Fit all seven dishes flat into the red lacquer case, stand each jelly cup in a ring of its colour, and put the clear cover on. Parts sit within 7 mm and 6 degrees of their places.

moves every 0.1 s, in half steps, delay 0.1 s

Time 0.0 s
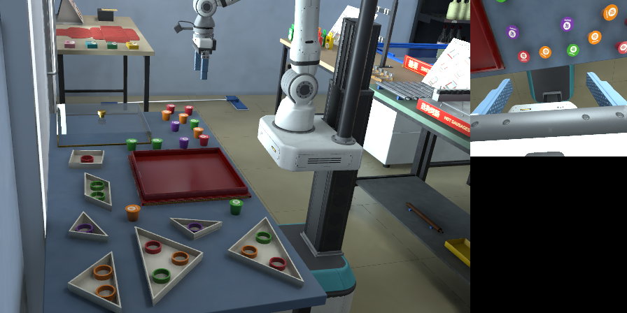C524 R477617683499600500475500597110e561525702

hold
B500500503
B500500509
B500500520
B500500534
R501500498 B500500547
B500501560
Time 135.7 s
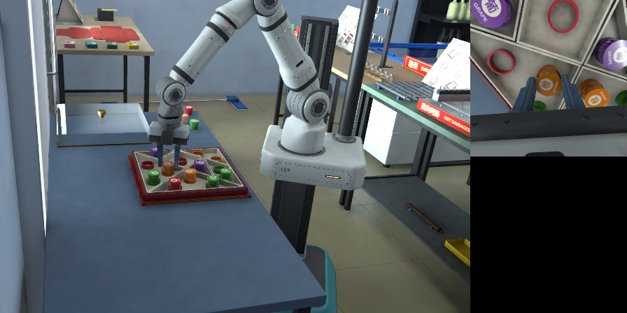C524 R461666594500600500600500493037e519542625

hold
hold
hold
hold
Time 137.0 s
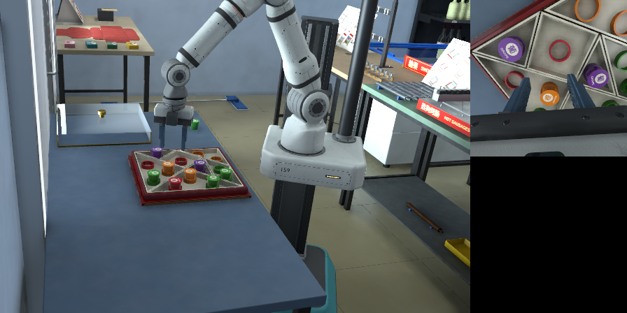C524 R463656610500600500600500493054e527535636

R512502615
R512504615
R512506615
R512506615
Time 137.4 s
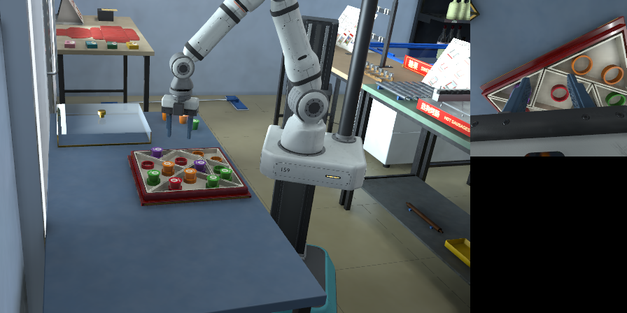C524 R465656633500600500600500493054e530533645

R512506615
R512506613
R512508615
R512508615
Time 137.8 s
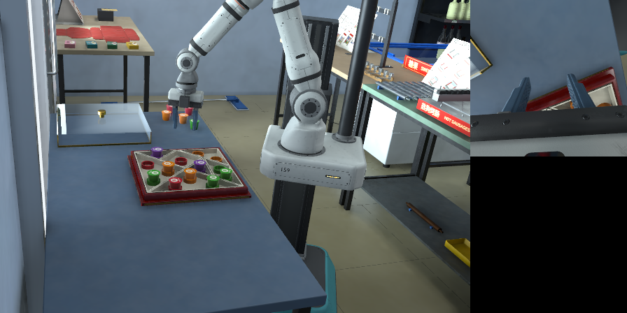C524 R468657656500600500600500493054e532532654

R512508615500500500500
R512508615
R512510615
R511510608
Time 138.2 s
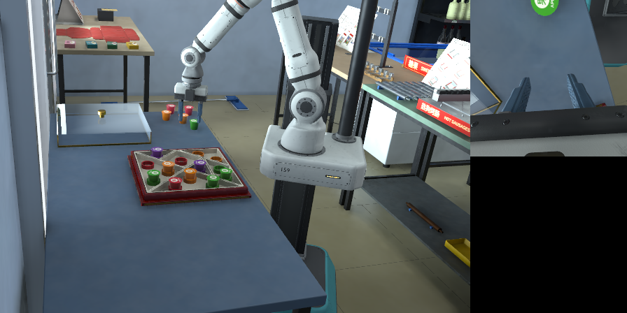C524 R470659679500600499600500493054e531532663

R508508595
R507508576
R503506554
R501502532
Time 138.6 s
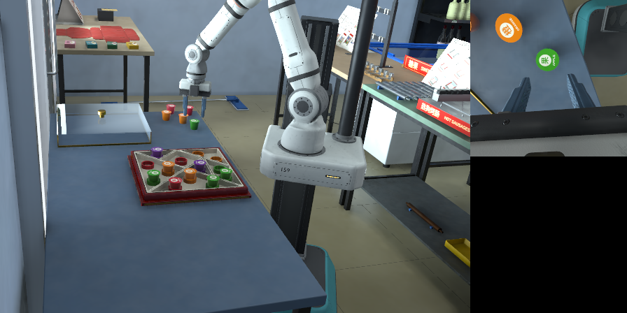C524 R472661698500600499600500493054e530534671

R501500514
hold
hold
hold
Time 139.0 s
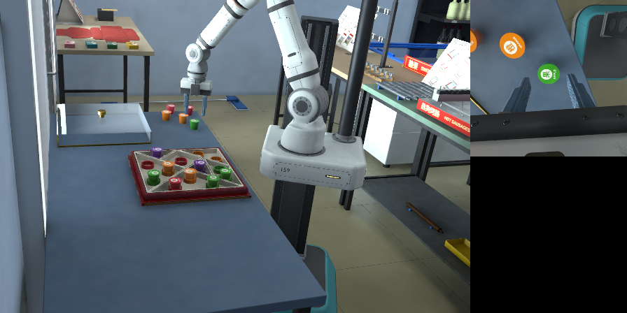C524 R473661702500600500600500493054e529535673

hold
hold
hold
R501500498
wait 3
R499512502
R499526502
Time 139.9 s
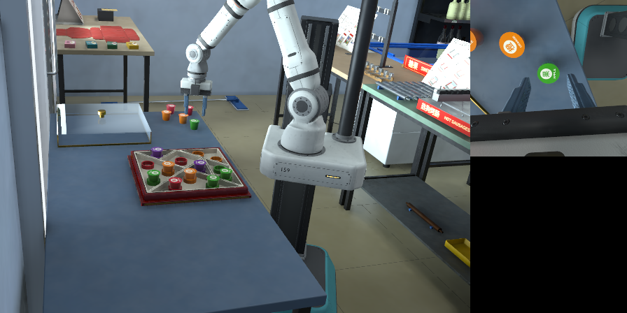C524 R473661702500600500600500493054e529535673

R499536502
R500534500
R502528501
R502520501
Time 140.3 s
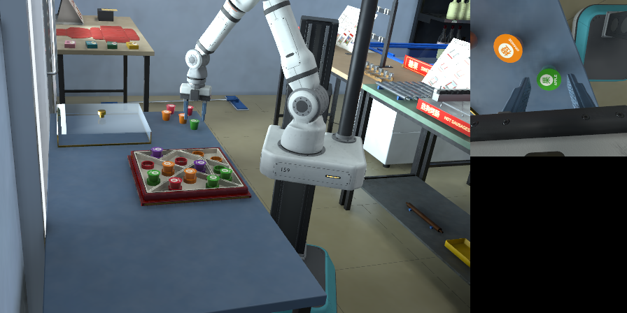C524 R473667703500600500600500493054e525537675

hold
hold
hold
R500500500500498500477
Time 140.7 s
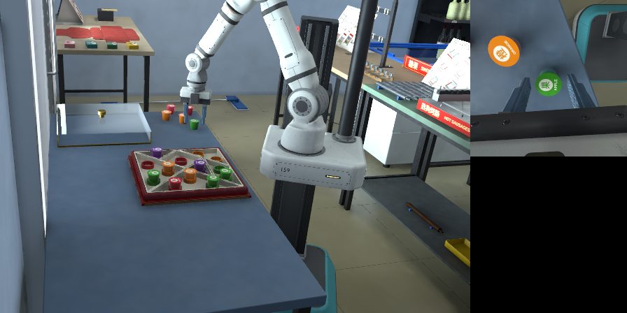C524 R473670703500600500600500493054e524538676

hold
R498500499500500500500
hold
hold
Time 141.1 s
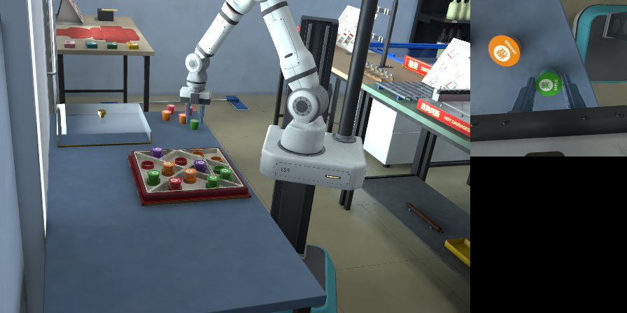C524 R473670703500600500600500494037e524538676

hold
R500498500
R500490500
R501480498
R505470487
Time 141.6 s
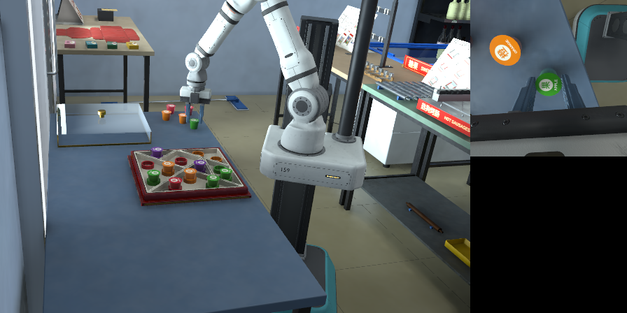C524 R473669703500600500600500494037e524538676

R509466471
R515468447
R519474426
R526480408
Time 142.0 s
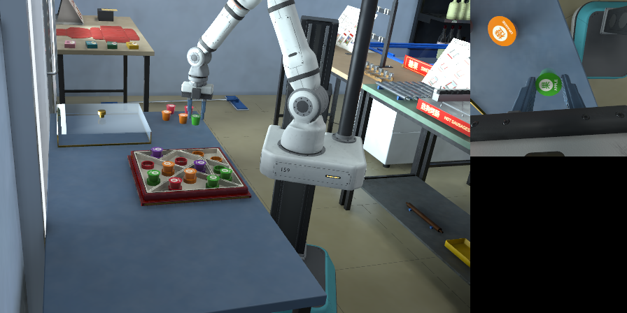C524 R475662695500600500600500494037e529534671

R529482398
R529482393
R529484393
R529484393
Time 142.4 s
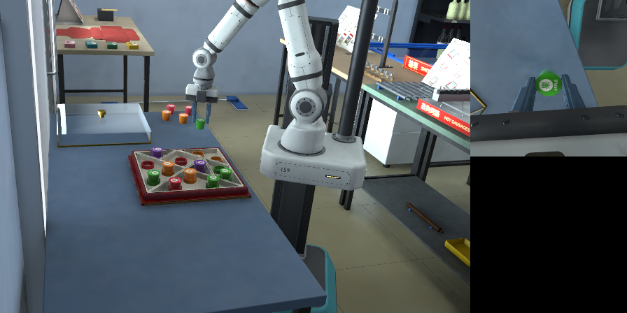C524 R480659675500600501600500494037e538530661

R529486393
R529486393
R529490393
R530496392
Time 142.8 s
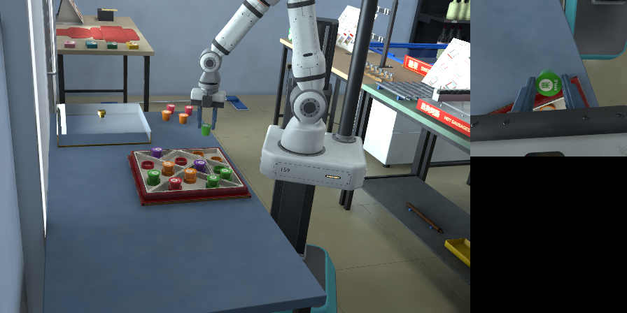C524 R486656653500600501600500494037e546527653

R529502391500500500500
R528506392
R528506392
R530506392
